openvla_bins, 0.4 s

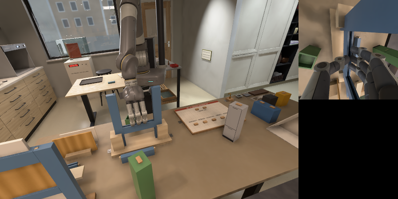R -56 103 671, 16 97 19, 21 15 -96, 0, tips 0 -7 170, 30 14 177, 0 14 177, -30 14 177. Base. Camera 554, -9 -88 -47

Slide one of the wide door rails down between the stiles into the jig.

127 123 126 128 128 128 41 128 103 136 128 145 132 128 145 132 128 145 132 128 128 128
